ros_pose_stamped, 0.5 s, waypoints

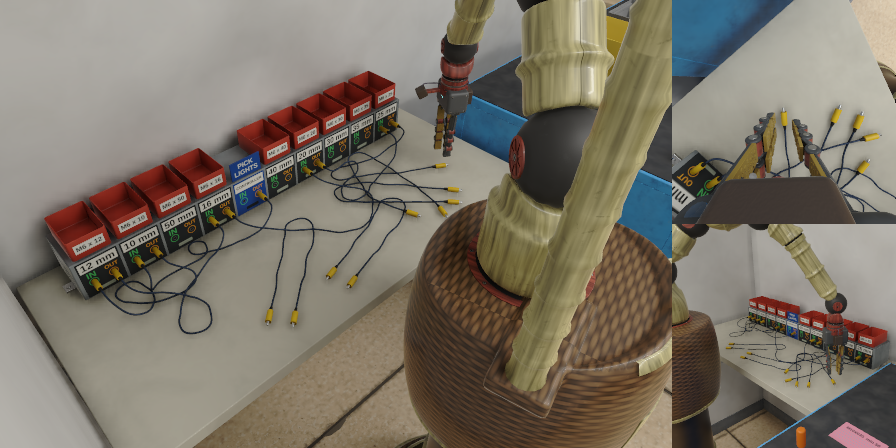R 399 -534 72, 0 -1 -100, -69 73 -1, 26. Base. Camera -44 602 883, 43 -60 -68, -82 -57 -2
pose: {position: {x: 0.3993, y: -0.5344, z: 0.0724}, orientation: {x: 0.370, y: -0.929, z: 0.003, w: 0.000}}
gripper: {position: 0.0262}
base: {forward: 0.0000, left: 0.0000, turn_left: 0.000}

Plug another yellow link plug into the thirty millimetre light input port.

pose: {position: {x: 0.4116, y: -0.5222, z: 0.0466}, orientation: {x: 0.380, y: -0.925, z: 0.002, w: -0.001}}
base: {forward: 0.0001, left: 0.0000, turn_left: 0.000}
